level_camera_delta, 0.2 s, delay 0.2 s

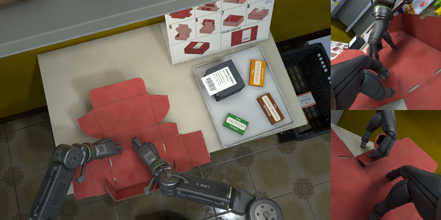R -88 1026 58, -20 95 25, -58 -33 75, 81, tips 14 -9 102, 20 89 104, 6 90 105, -8 34 55, -18 33 50. L -199 998 49, 0 100 0, -95 0 -30, 25, tips 13 -21 105, 20 -58 106, 6 -59 105, -8 -34 56, -18 -33 50. Base. Camera 1052, 0 98 21, 100 0 0

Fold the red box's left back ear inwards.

R500506500501500501500t502494498i500500500m500500500r500500500l500500499 L443497450508490478527t500512500i500488500m500479499r500500500l500500499 B500500500
